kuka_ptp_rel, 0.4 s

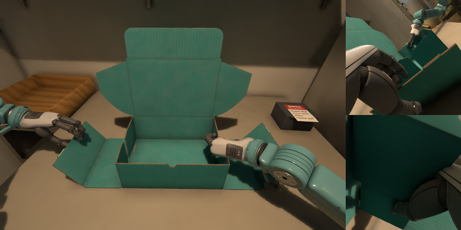R joints 39 45 -37 123 37 -40 -54, 569 -142 79, 91 0 -41, 2 100 4, 0, tips 17 39 125, 21 52 126, 5 53 124. L joints 64 40 -17 51 108 -104 -81, 555 317 86, 3 -52 -85, -6 85 -52, 47, tips 15 -16 124, 21 -77 125, 4 -78 125. Torso joints 242. Base. Head 0 36. Camera 182 1 451, 81 0 -58, 0 -100 0

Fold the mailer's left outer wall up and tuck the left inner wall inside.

L: PTP_REL {A1 -2.38, A2 -0.89, A3 0.16, A4 1.29, A5 -0.45, A6 1.75, A7 -0.81}
